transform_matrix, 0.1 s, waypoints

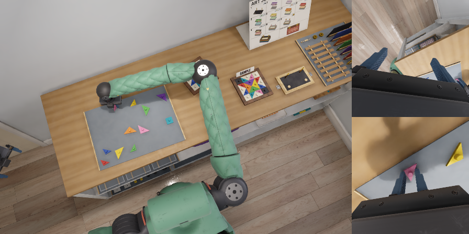R 744 132 826, 0 0 -100, -34 -94 0, 24. L 558 631 1044, 0 0 -100, 74 -67 0, 110. Camera 102 7 2222, 30 -12 -95, -38 -92 -1
right matrix: 0.940 -0.342 -0.002 0.744 -0.342 -0.940 0.001 0.132 -0.002 -0.001 -1.000 0.826; gripper: 0.024
left matrix: 0.671 0.742 0.000 0.558 0.742 -0.671 0.001 0.631 0.001 -0.001 -1.000 1.044; gripper: 0.110

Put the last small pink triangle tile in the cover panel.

right gripper: 0.000
left matrix: 0.671 0.741 0.000 0.558 0.741 -0.671 0.000 0.631 0.000 0.000 -1.000 1.045
